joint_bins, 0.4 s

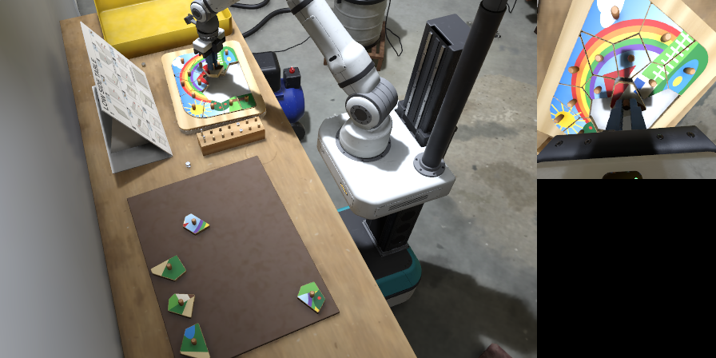R joints 57 41 90 0 49 -1, 388 -496 949, 0 0 -100, -82 -57 0, 11. Torso joints 543. Base. Camera 652 827 2078, -20 -56 -80, -94 34 -1

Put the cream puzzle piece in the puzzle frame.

128 130 130 129 123 127 1 128 128 128 128
